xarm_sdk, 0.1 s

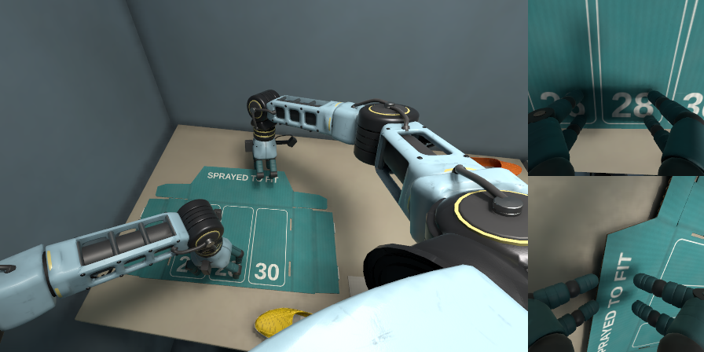R 511 -305 33, -21 15 -97, -87 42 26, 36, tips 19 -26 110, 19 26 110, -19 26 110, -19 -28 112. L 352 -65 16, 0 0 -100, -63 -78 0, 80, tips 18 48 131, 19 -49 131, -19 -49 131, -19 47 131. Base. Head -34 52. Camera 115 -44 643, 51 -34 -79, -55 -83 0
right.set_servo_cartesian([511.1, -305.3, 32.8, 165.1, 2.5, -116.1])
right.set_gripper_position(273)
right.move_thumb(18.5, -26.0, 110.3)
right.move_index(18.6, 26.1, 110.4)
right.move_middle(-18.6, 26.2, 110.5)
right.move_ring(-18.6, -28.2, 112.2)
left.set_servo_cartesian([351.6, -65.2, 16.4, 180.0, -0.3, -38.7])
left.set_gripper_position(612)
left.move_thumb(18.4, 47.6, 131.2)
left.move_index(18.6, -49.1, 131.2)
left.move_middle(-18.6, -48.6, 131.0)
left.move_ring(-18.6, 46.6, 130.8)
base.move(0.0, 0.0, 0.0)
head.move(-33.5, 52.1)

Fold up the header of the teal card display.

right.set_servo_cartesian([506.5, -300.3, 35.1, 165.5, 14.1, -116.1])
right.move_thumb(18.5, -26.9, 110.2)
right.move_index(18.6, 26.5, 110.2)
right.move_middle(-18.6, 26.8, 110.3)
right.move_ring(-18.6, -21.2, 105.2)
left.set_servo_cartesian([352.4, -63.8, 5.3, 180.0, -0.1, -38.4])
left.set_gripper_position(492)
left.move_thumb(18.5, 47.4, 131.1)
left.move_index(18.6, -44.3, 132.1)
left.move_middle(-18.6, -49.2, 131.8)
left.move_ring(-18.6, 44.6, 131.8)
